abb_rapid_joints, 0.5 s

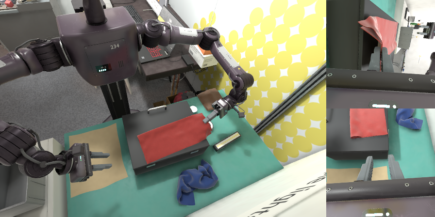R joints 110 62 -110 104 -47 36 61, 506 -142 252, 5 70 -71, 100 -8 0, 30. L joints 66 75 -78 75 -62 62 101, 488 340 175, 13 -91 -40, -4 -41 91, 3. Torso joints 711. Base. Camera 743 -65 848, -50 30 -82, 44 90 6
T_ROB_R: MoveAbsJ [109.9,61.9,-109.9,104.1,-47.4,36.3,60.7], vmax, fine, tool0;
T_ROB_R: g_MoveTo 30.4;
T_ROB_L: MoveAbsJ [65.7,75.2,-77.7,75.4,-62.4,62.2,100.9], vmax, fine, tool0;
T_ROB_L: g_MoveTo 2.8;
Set_torso [711.5];
Set_base [0.0,0.0,0.0];

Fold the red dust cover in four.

T_ROB_R: MoveAbsJ [109.8,61.9,-109.9,104.1,-47.4,36.3,60.6], vmax, fine, tool0;
T_ROB_L: MoveAbsJ [77.1,79.3,-73.3,87.7,-73.9,43.1,105.6], vmax, fine, tool0;
T_ROB_L: g_MoveTo 0.0;
Set_base [-0.1,0.2,0.0];
